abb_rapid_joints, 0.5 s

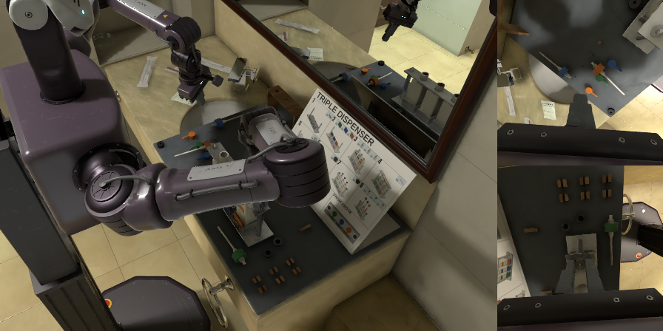R joints 110 33 -124 115 -63 6 78, 416 -132 175, 0 0 -100, -100 0 0, 16. L joints 112 57 -117 123 -82 -12 -85, 441 277 230, 23 20 -95, -83 -47 -30, 0. Torso joints 786. Base. Camera 31 -716 1080, 35 58 -73, 87 -50 1
T_ROB_R: MoveAbsJ [110.3,32.8,-123.7,114.8,-62.6,6.3,78.4], vmax, fine, tool0;
T_ROB_R: g_MoveTo 15.8;
T_ROB_L: MoveAbsJ [112.2,56.7,-116.5,123.5,-81.6,-11.7,-85.0], vmax, fine, tool0;
T_ROB_L: g_MoveTo 0.0;
Set_torso [786.1];
Set_base [0.0,0.0,0.0];

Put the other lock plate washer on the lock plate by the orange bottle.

T_ROB_R: MoveAbsJ [109.1,32.4,-124.2,114.1,-62.0,5.3,78.1], vmax, fine, tool0;
T_ROB_R: g_MoveTo 25.8;
Set_base [0.0,0.1,0.0];
